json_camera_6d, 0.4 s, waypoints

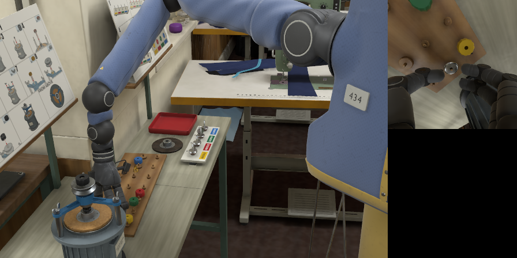R -249 262 1532, 5 98 21, 59 14 -80, 27, tips 0 -26 159, 15 24 160, -15 24 160. Base. Camera 936, -4 -90 -44
{"arm": {"position": [-0.249, 0.262, 1.532], "rotation": [0.807, -0.167, 0.567, 0.589, 0.141, -0.796], "gripper": 0.027, "thumb": [0.000, -0.026, 0.159], "index": [0.015, 0.024, 0.160], "middle": [-0.015, 0.024, 0.160]}, "base": [0.000, 0.000, 0.000]}

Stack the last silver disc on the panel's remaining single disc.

{"arm": {"position": [-0.249, 0.280, 1.541], "rotation": [0.807, -0.166, 0.567, 0.589, 0.143, -0.796], "gripper": 0.028, "thumb": [0.000, -0.026, 0.159], "index": [0.015, 0.024, 0.160], "middle": [-0.015, 0.025, 0.160]}, "base": [0.000, 0.000, 0.000]}
